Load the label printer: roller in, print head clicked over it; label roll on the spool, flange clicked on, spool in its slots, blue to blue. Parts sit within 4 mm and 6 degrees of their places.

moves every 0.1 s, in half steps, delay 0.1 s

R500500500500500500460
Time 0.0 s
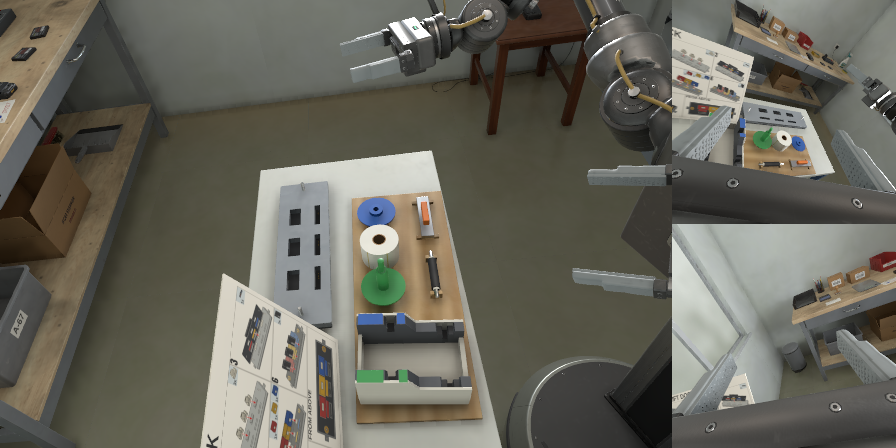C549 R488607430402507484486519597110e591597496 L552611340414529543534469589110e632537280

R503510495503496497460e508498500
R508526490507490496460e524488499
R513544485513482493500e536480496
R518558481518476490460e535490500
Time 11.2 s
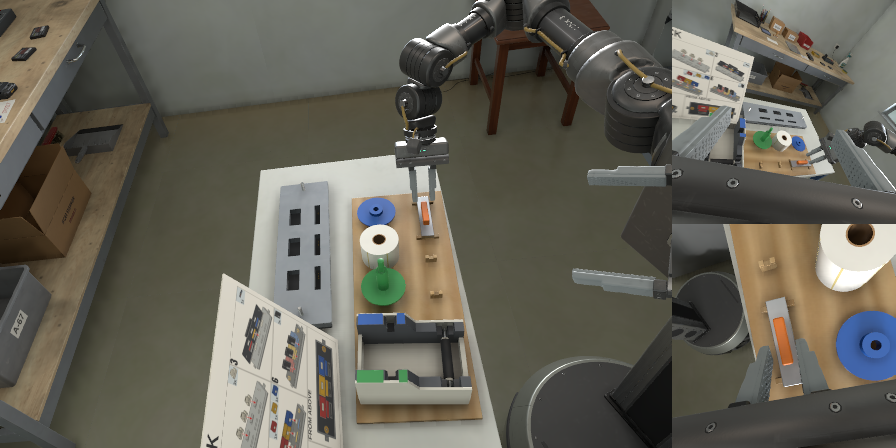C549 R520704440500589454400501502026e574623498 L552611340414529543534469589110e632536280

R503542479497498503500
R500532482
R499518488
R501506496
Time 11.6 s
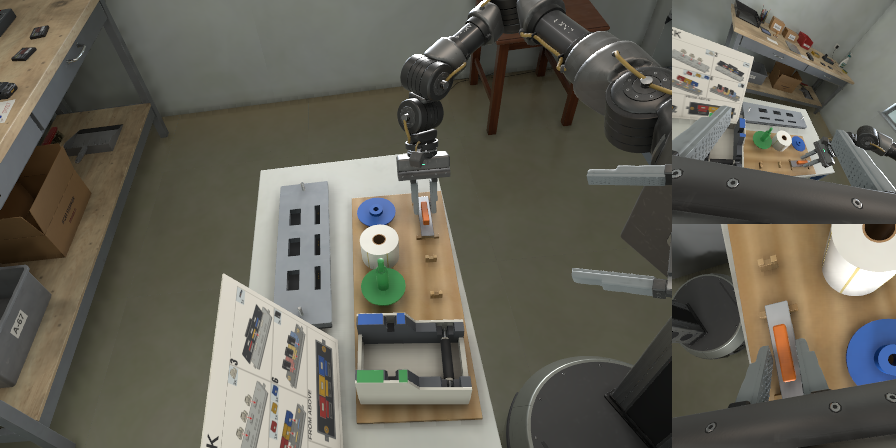C549 R521712436499587452400500501026e571625497 L552611340414529543534469589110e632536280

hold
R500498500500500500474
R500500500
hold
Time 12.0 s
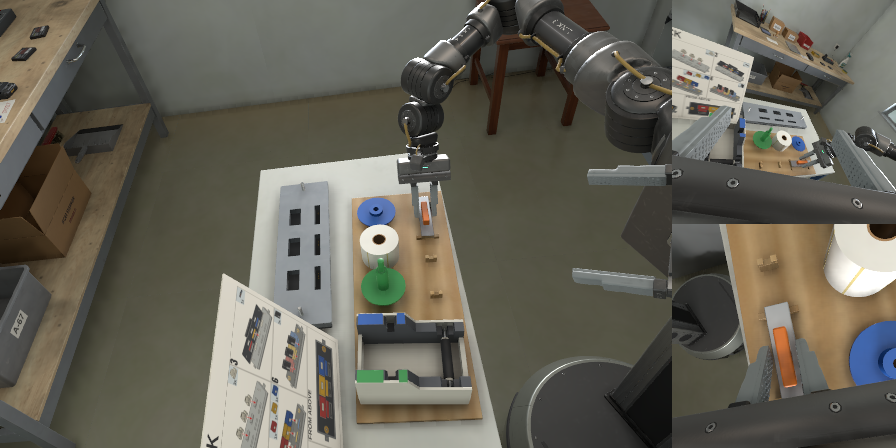C549 R521712435499588452400500501025e571625497 L552611340414529543534469589110e632536280

hold
hold
hold
R500476492
R499456478
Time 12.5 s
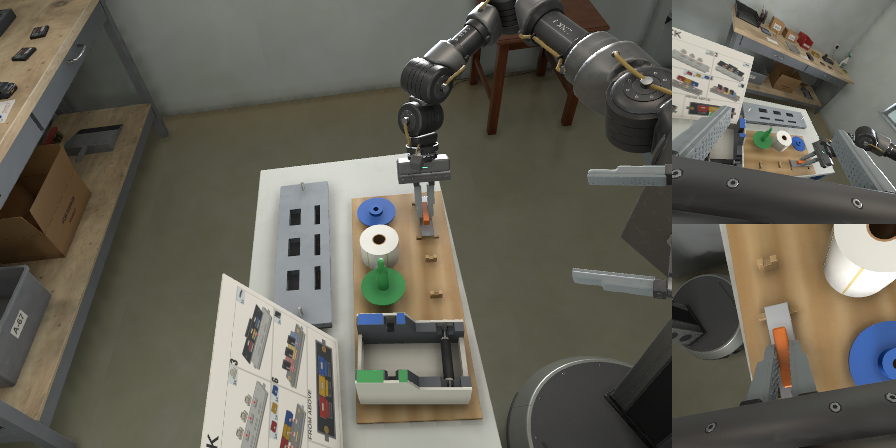C549 R521712435499587452400500501013e571625497 L552611340414529543534469589110e632536280

R499454451
R501466424
R500470402500502500500
R498470392
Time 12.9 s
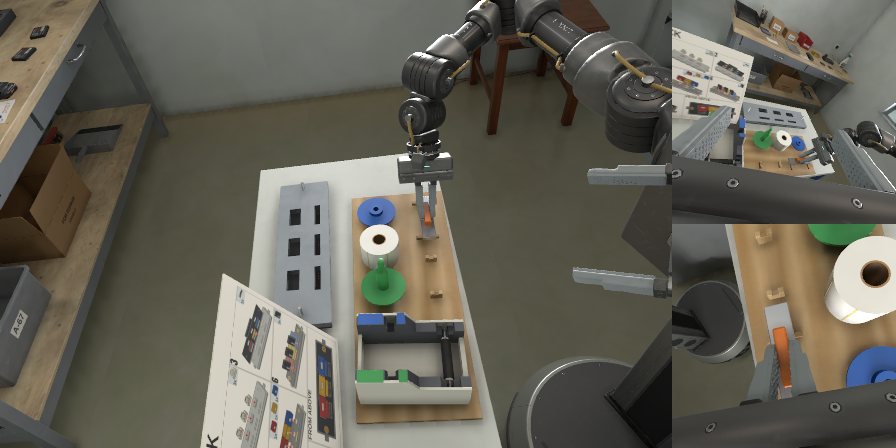C549 R521704426499588452400500501013e568625496 L552611340414529543534469589110e632536280

R499472387
R499472385
R499476385500502498500
R499478385
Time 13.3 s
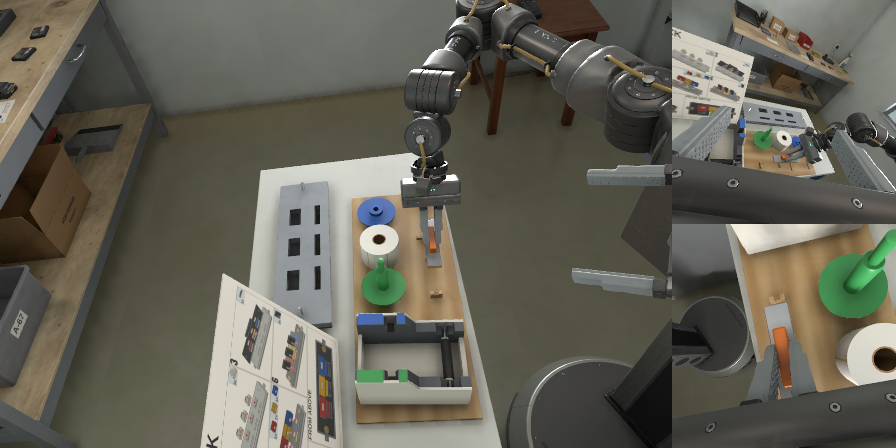C549 R520699403499588452400499502013e552629489 L552611340414529543534469589110e632536280

R501484385498502500500e403512424
R500486383e401504410
R498488384
R498490384500502498500
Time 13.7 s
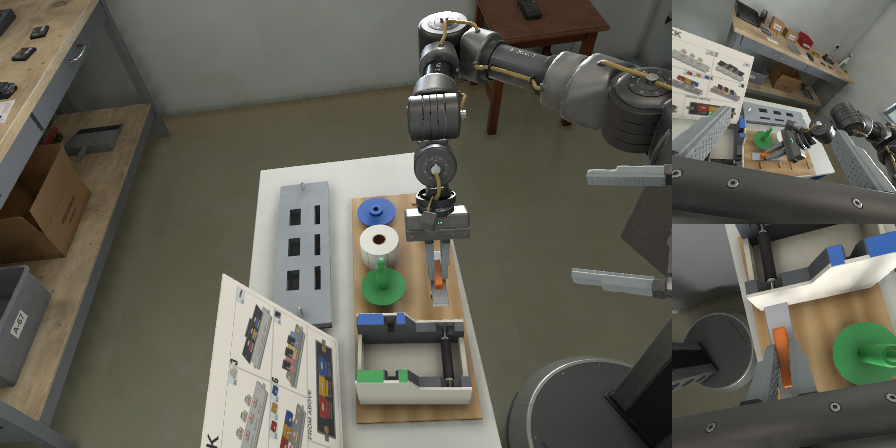C549 R520695379498587451400500504013e532632473 L552611340414529543534469589110e633537280

R499494387
R500496391
R500496408
R500496428
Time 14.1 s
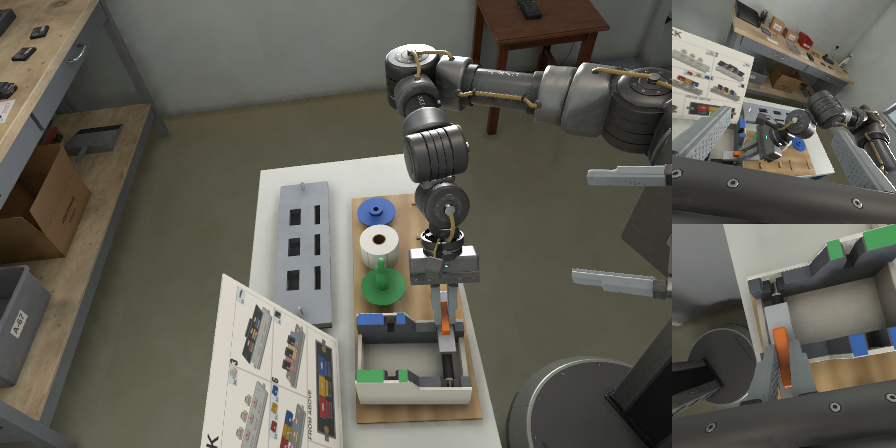C549 R520694355499587451400501504013e515633449 L552611340414529543534469589110e633537280

R502496463
R501498487
hold
R500500502500502500500
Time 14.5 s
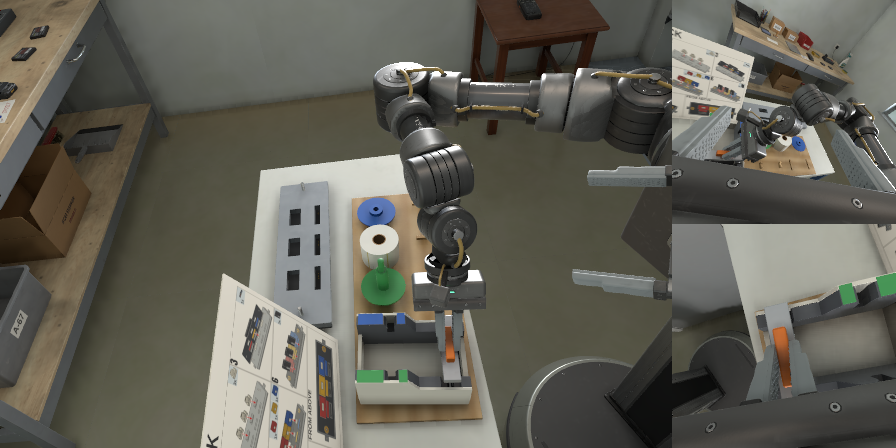C549 R520693345498587451400501504013e510634438 L552611340414529543534469589110e633537280

hold
hold
hold
R500506500
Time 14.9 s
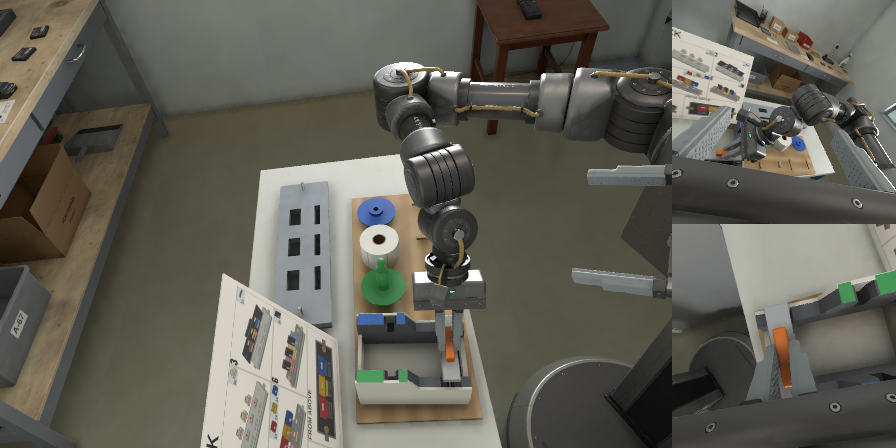C549 R520693345498587451400501505013e510634438 L552611340414529543534469589110e633537280

R500512500500500502500
R500516500
R500516500
R500516500
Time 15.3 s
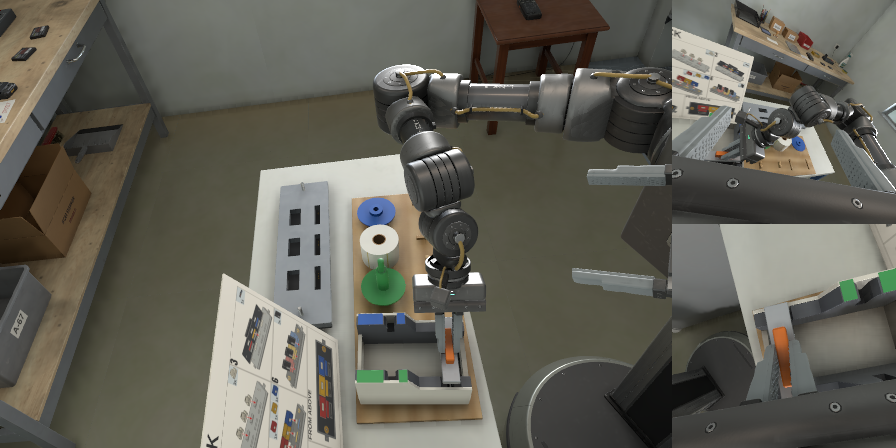C549 R520695345497587452400500505013e510635438 L552611340414529543534469589110e633537280

R500514500
R500514500
R500512500
R500508500
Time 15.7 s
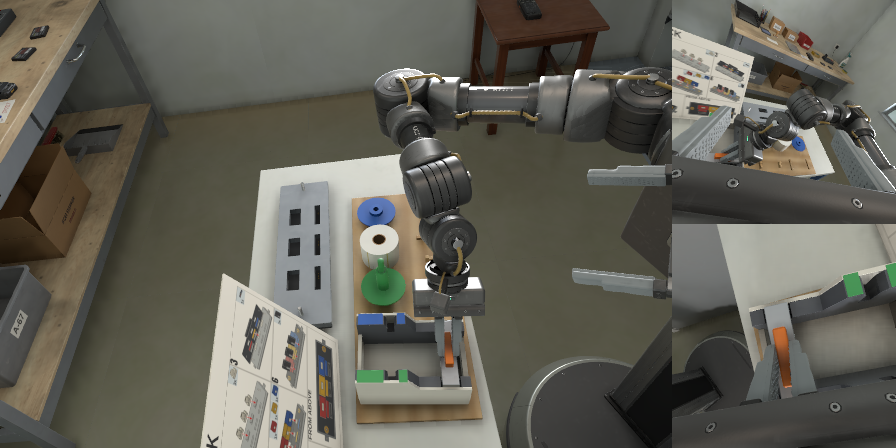C549 R520699345497587452400500505013e511637438 L552611340414529543534469589110e633537280

hold
hold
hold
R500510500
R502520498
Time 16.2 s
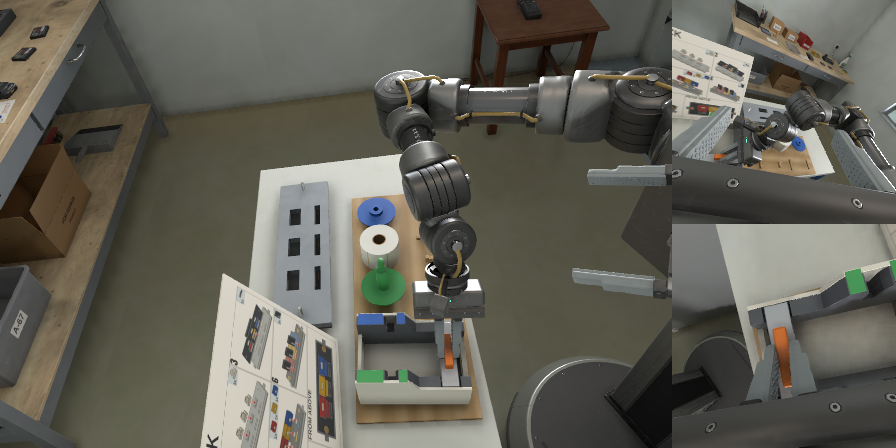C549 R520700345497587452400500505013e511638438 L552611340414529543534469589110e633537280

R501528496
R501536496e501518496
R499536494e500514498
R499534496
